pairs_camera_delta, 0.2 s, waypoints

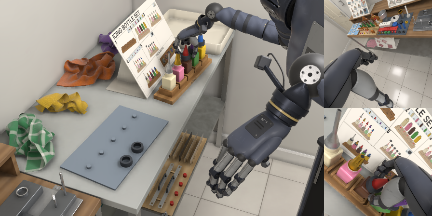R 102 -228 1701, 1 78 62, -95 -18 26, 46, tips 15 16 124, 24 77 125, 6 77 125, -10 40 63, -22 40 56. L 145 120 757, 0 79 62, 90 -27 34, 96, tips 15 12 123, 21 -106 124, 4 -106 125, -13 -107 122, -28 -104 102. Camera 997, 0 -79 -62

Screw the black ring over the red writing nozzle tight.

R: position x=-1 y=-1 z=+1 rotation rx=-0.4 ry=-21.2 rz=-16.0 grip=+1 thumb thumb_x=+0 thumb_y=+0 thumb_z=+0 index index_x=+0 index_y=+0 index_z=+0 middle middle_x=+0 middle_y=+0 middle_z=+0 ring ring_x=+0 ring_y=+0 ring_z=+2 little little_x=+1 little_y=-1 little_z=+2 | L: position x=+0 y=+0 z=+0 rotation rx=+0.0 ry=-0.1 rz=-0.1
